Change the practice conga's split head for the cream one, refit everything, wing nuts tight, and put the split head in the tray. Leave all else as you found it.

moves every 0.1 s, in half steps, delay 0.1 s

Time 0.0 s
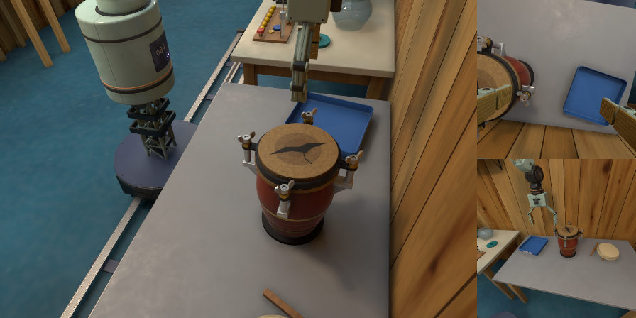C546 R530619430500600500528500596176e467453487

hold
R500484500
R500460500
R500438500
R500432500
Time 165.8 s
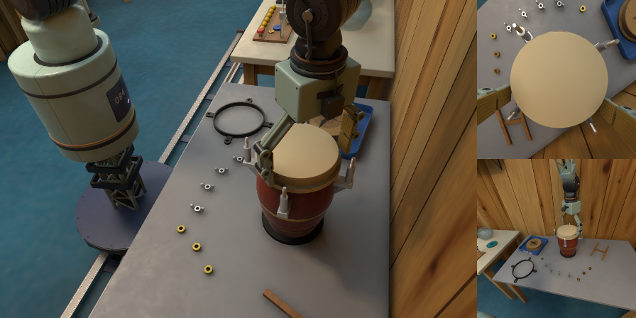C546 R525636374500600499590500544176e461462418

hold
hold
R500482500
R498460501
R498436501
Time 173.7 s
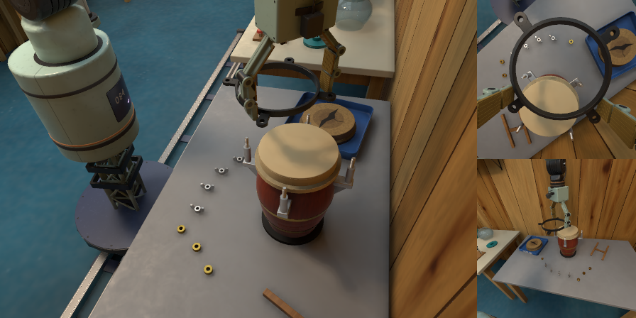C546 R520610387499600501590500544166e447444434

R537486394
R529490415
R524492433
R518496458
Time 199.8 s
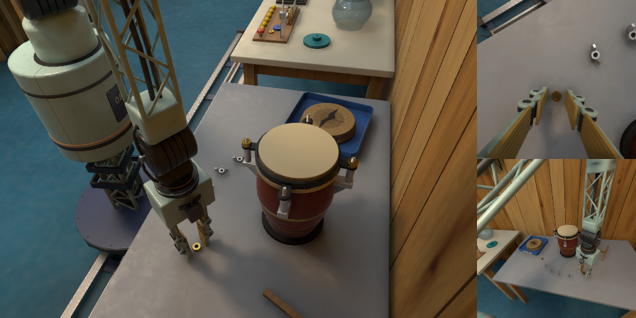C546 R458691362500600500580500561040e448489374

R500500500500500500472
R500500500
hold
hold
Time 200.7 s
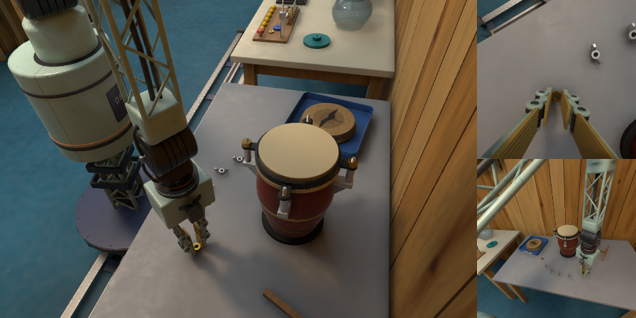C546 R458691362500600500580500560019e448489374

R503424501500514500500
R509384499500524500500
R517374497501530502500
R518364495503534501500
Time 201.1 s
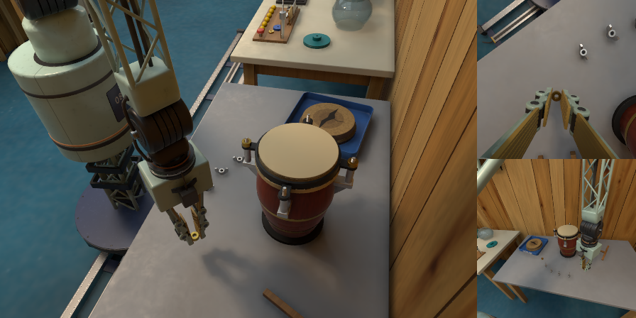C546 R460670361501600499588500548019e442471385

R521362496503536501500
R523364495503538501500
R526364493503538501500
R534366490503536501500
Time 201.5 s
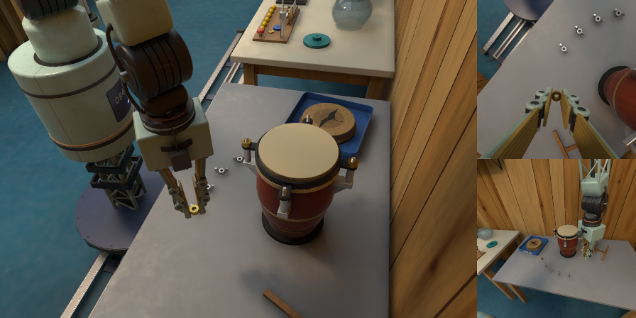C546 R464642360501600499597500523019e431451401

R547372489503536501500
R574392482501536502500
R600416475501536502500
R620452469500536500500
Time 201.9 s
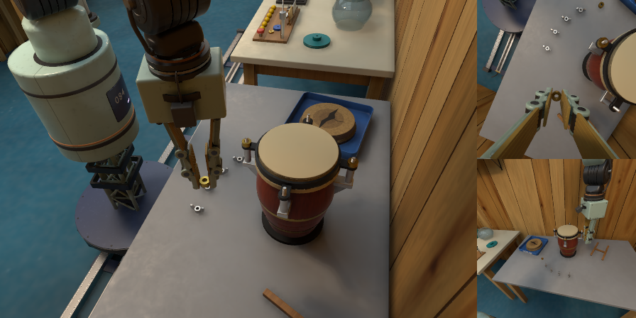C546 R478619357499600500600501497019e429443413

R628480466500536500500
R620496469501532497500
R603502475500526496500
R576508482498520494500
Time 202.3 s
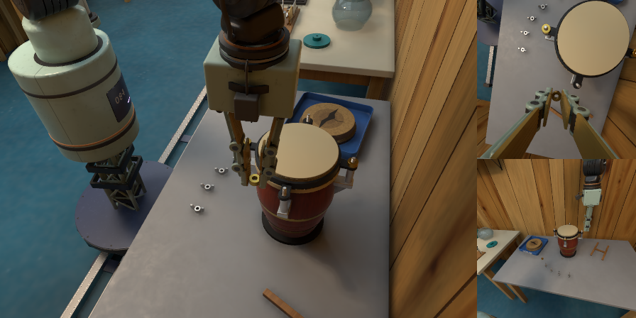C546 R502616351497600501597503475019e441451411

R555516486497516495500
R531514492497510495500
hold
hold
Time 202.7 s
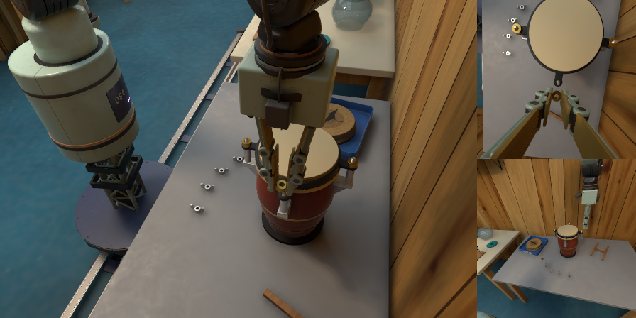C546 R509618350499600500594500467019e445455410

hold
hold
hold
R505506511
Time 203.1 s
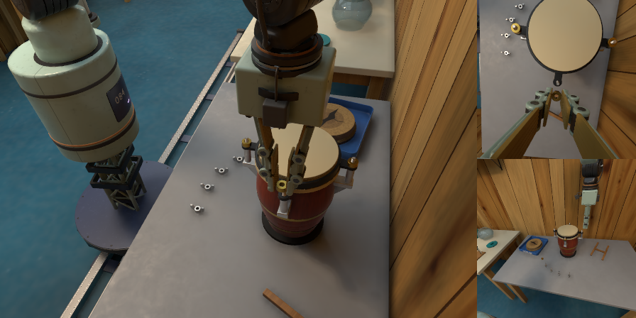C546 R509618350500600500594500467019e445454410

R509512522
R510514527
R507512522
R506514513
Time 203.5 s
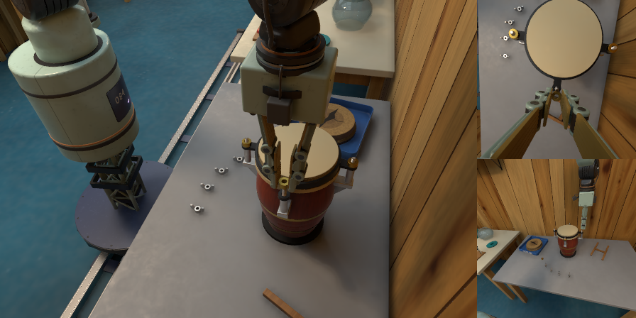C546 R511621355500600499594500467019e447455411

R503522505
R500524500
R499520498
R500510500
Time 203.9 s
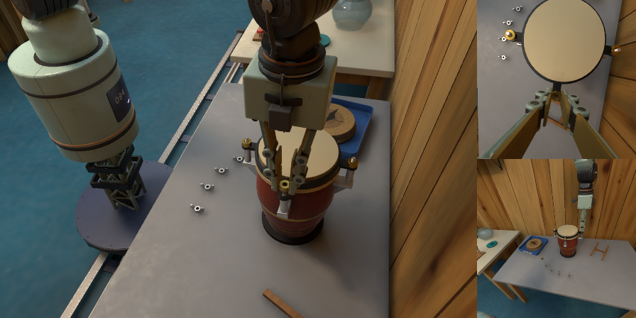C546 R511625355500600500594500467019e449457410

hold
hold
hold
R500510500
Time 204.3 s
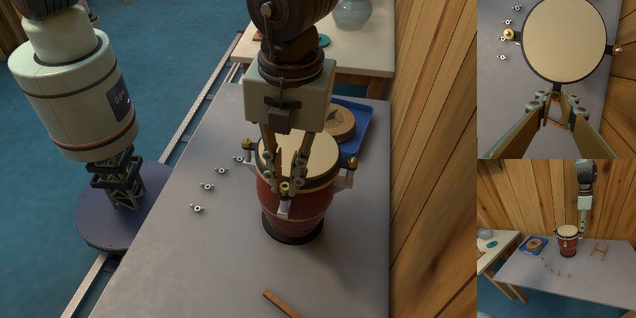C546 R511626355500600499594500467019e449457410

R500518500
R500522500
R500516500
R500508500
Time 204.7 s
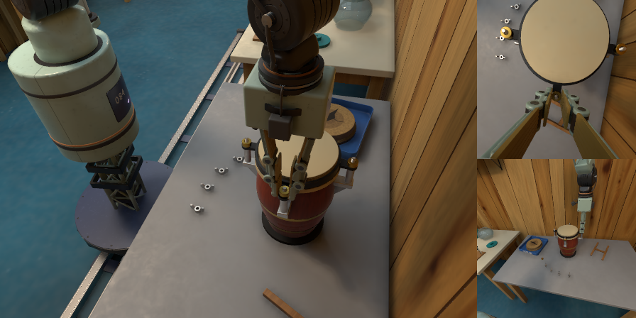C546 R511629355500600500594500467019e450459409

hold
hold
R500502500501500502516
hold
R500502500500500500500
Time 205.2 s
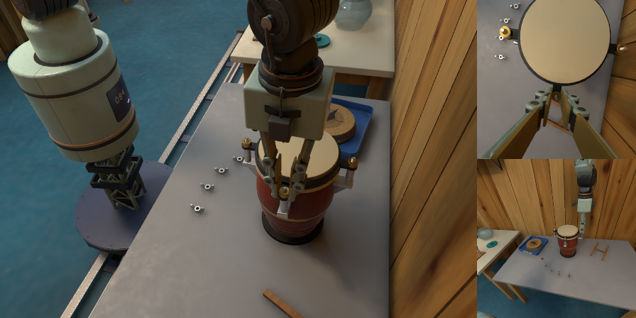C546 R511629355499600500594500467019e451459408

hold
hold
hold
hold
hold
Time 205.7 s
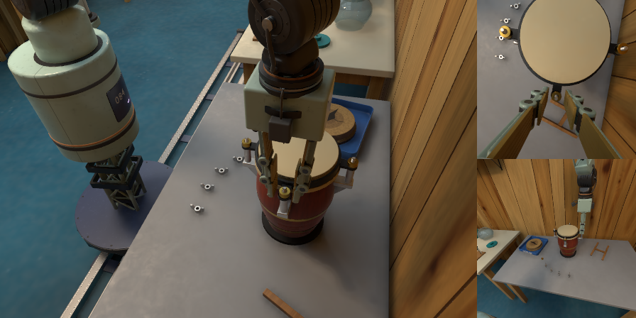C546 R511629355500600500594500467036e450459409

R499466503500496500500
R500434514500490500504
R498430553500478500500
R497456596500468500500
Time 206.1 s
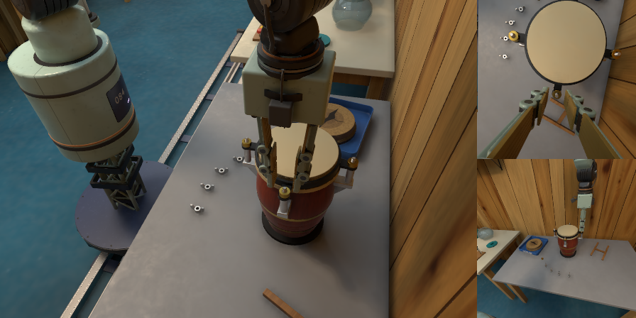C546 R511619359500600500597500475039e446453414

R495482624501462502500
R493492635501462502500
R494502636503462501500
R494500636504460502500
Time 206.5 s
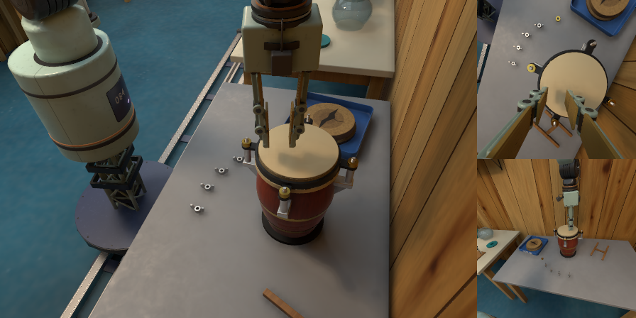C546 R510617386501600498600499501040e445444430

R493498635504460502500
R496502635504462502500
R494506636504462502500
R493514635506462501500
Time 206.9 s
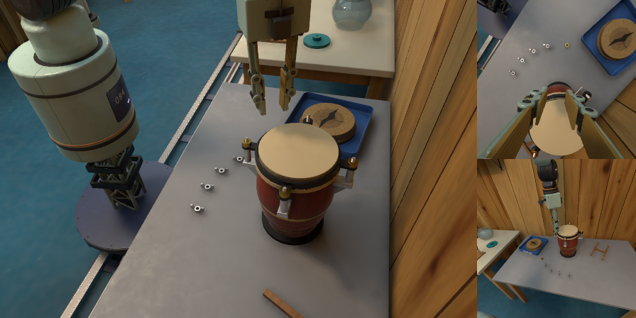C546 R508617413500600497596500529040e445438446

R495538626506462501500
R495562615506462501500
R497592589506460501500
R497614563506460501500
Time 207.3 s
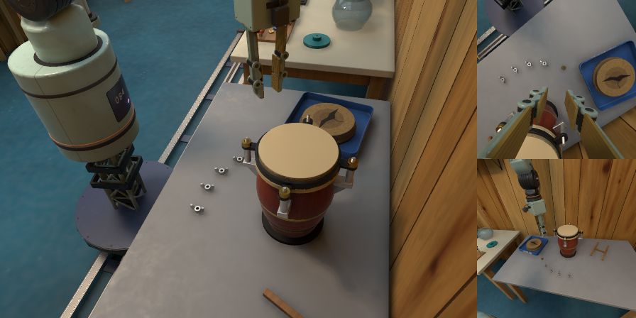C546 R507629437500600498584501554040e453441456

R498630542504462500500
R498634530504462500500
R498632523503462498500
R498628520502464499500
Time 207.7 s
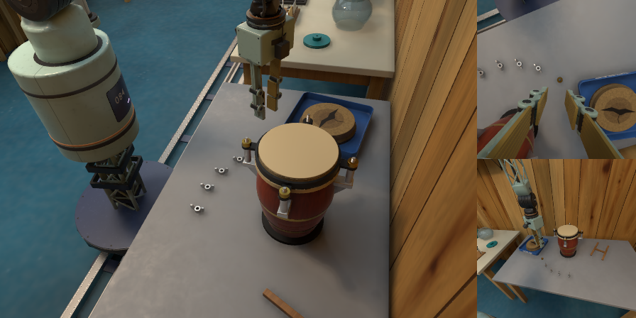C546 R507656444499600499566501575040e474458454

R498614515502468499500
R500598512501472497500
R499578506501480497500
R499560503501488497500
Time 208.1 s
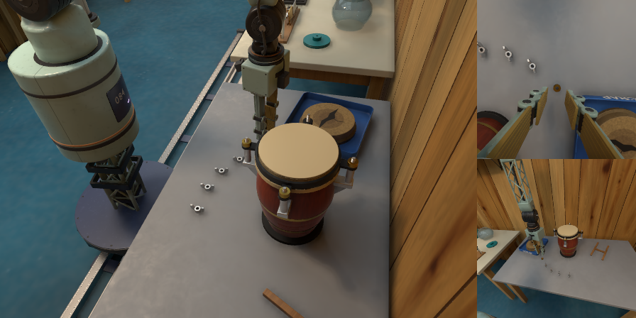C546 R507678446499600500548500587040e489475451

R500532500
hold
hold
R500500500
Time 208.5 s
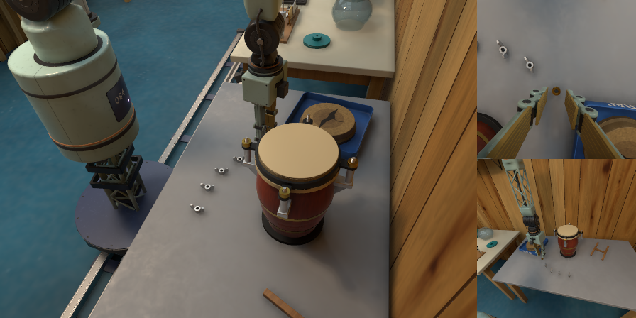C546 R507680446500600500547500588040e492479450

hold
hold
R500526500
R500550500
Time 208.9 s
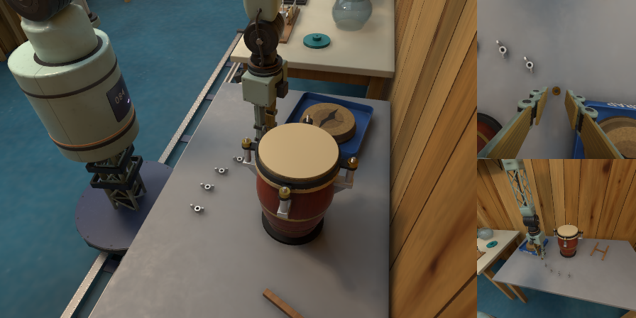C546 R507684446500600500548500588040e493480450

R500554500
R500536500
R497518499
R500508500
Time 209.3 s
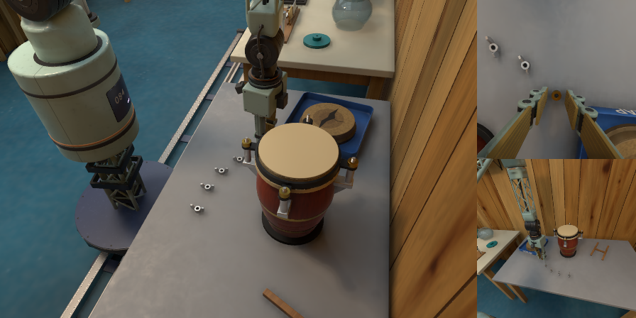C546 R507691446500600500548500588040e498488449

hold
R500498500500500500472
hold
R500500500
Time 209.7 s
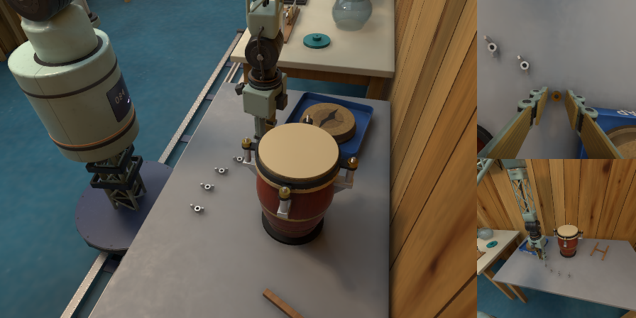C546 R506690446500600500547500588036e498488449

hold
hold
hold
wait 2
R500468500
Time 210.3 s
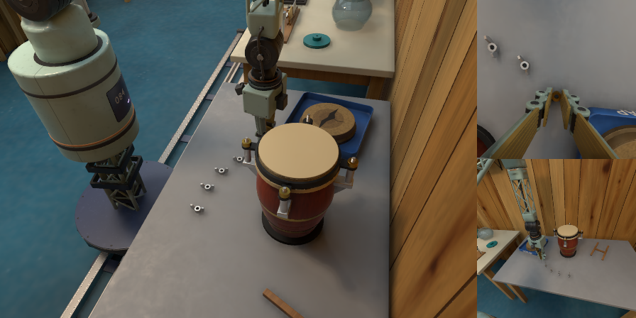C546 R506691446500600500548500588019e498488449

R502432499500496500500
R504396495500478500500
R508384490500458500500
R509376487499442503500
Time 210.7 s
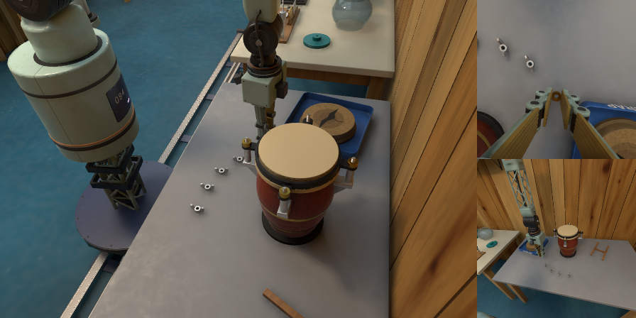C546 R507672445501600500534500594019e486472451

R511374484499434503500
R513376483499430503500
R513374483501428502500
R514374481501428502500
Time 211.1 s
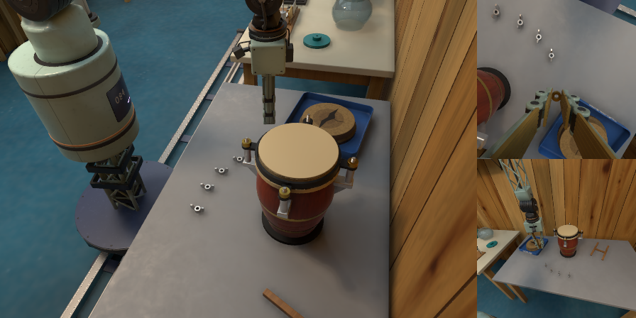C546 R509650443501600500492500600019e467452454

R518376477499428503500
R528384466499428503500
R542396450499428503500
R558426430501430502500
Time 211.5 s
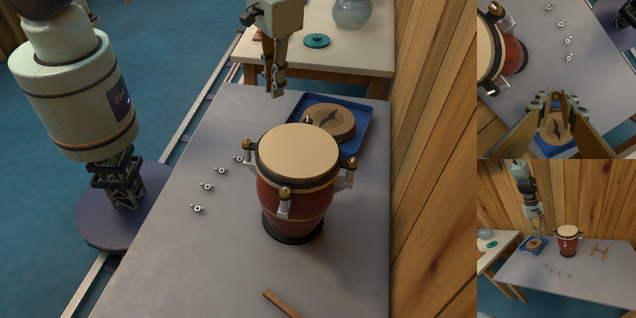C546 R515622436500600500439500579019e452440456

R566458418500434500500
R565484416499440498500
R557498426497448499500
R543510444496458498500
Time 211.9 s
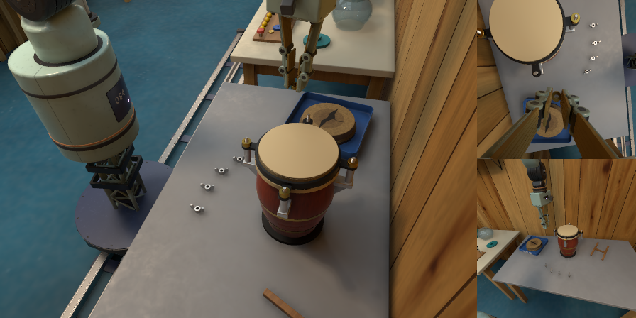C546 R527616421499600502413498550019e455444448

R530516462496470498500
R516512480497482495500
hold
hold
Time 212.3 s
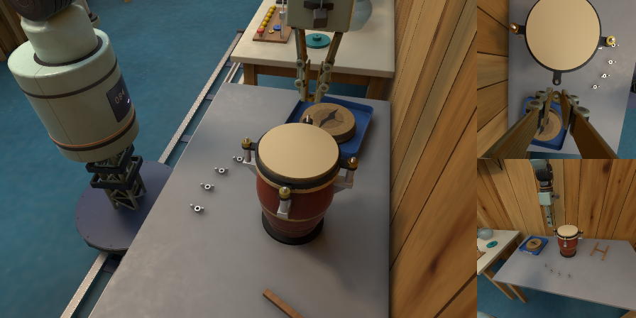C546 R532618415500600501405500533019e458447445

R500500500
R501502497
R496506486499500503500
R489510476
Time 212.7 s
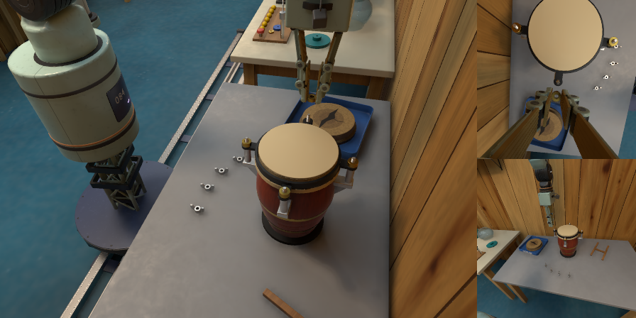C546 R532618414501600500405501533019e458447445

R488512474
R491512478
R495518489
R500524496
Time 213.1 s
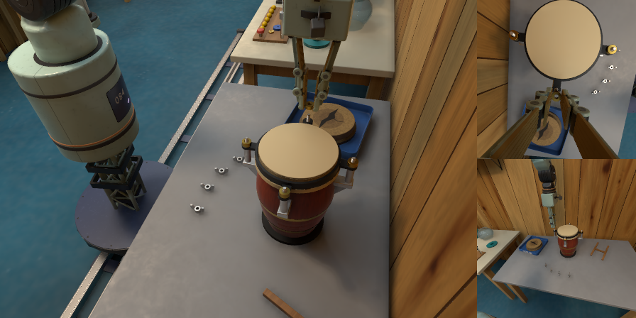C546 R530621409500600500405500533019e459449442

R500524500
R500518500
R498510501
hold
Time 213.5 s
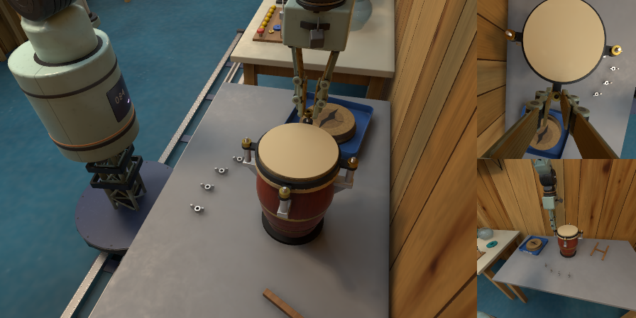C546 R530625409500600500405500533019e461451441

R500500500
hold
R500502500
R500510500
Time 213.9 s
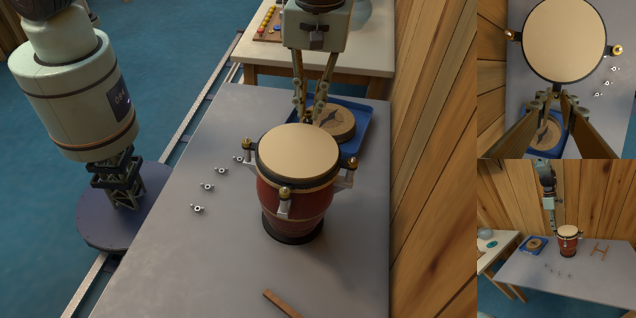C546 R530625409500600500405500533019e461451441

R500518500
R500520500
R500516500
hold
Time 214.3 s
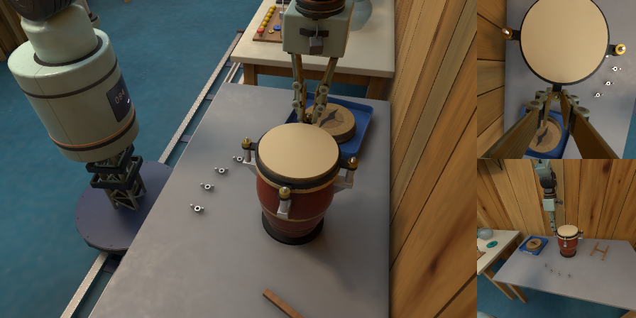C546 R530629409500600500405500533019e463453440

R500502500
hold
hold
R500502500500500500516
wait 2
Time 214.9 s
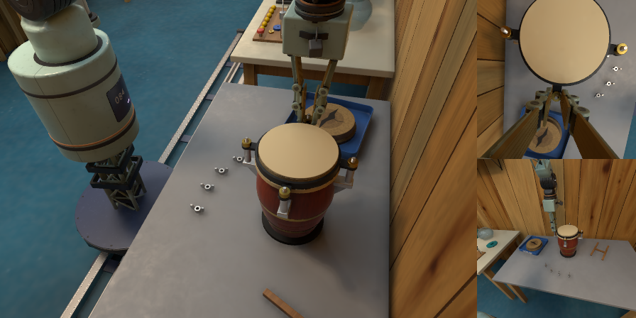C546 R530629409500600500405500533022e463453440

hold
hold
hold
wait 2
R497466499500506500500
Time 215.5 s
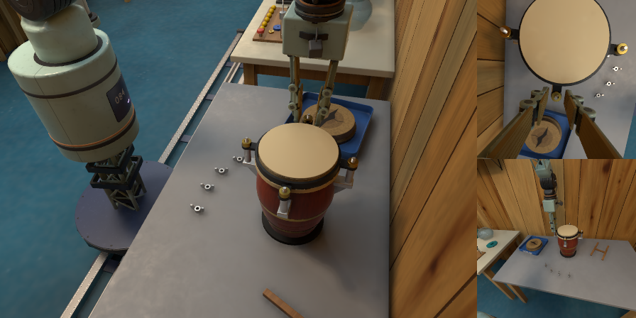C546 R530629409500600500405500533036e463453440

R490434499500514500500
R455422500500528500500
R418444502500538500500
R386470503500546500500
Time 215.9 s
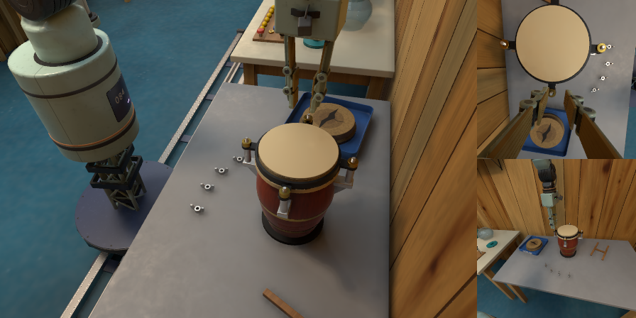C546 R522617409500600499413501549036e451443443

R373486505501548502500
R369500502502548503500
R366502502502548503500
R365502503502548503500
